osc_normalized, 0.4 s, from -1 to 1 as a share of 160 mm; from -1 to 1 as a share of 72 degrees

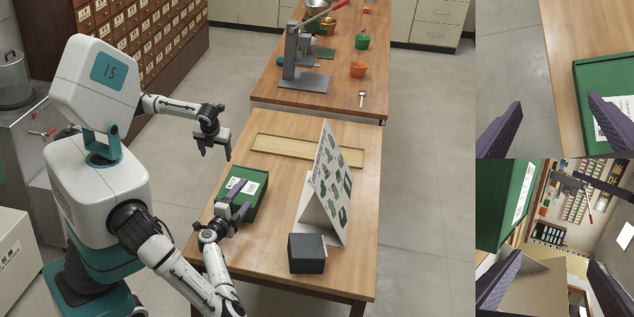R 519 -59 959, 89 45 3, -10 14 99, 89. L 555 176 971, 30 27 -91, 61 -79 -3, 90. Base. Camera -289 -1101 2033, 49 66 -58, 81 -58 2

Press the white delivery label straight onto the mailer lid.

done
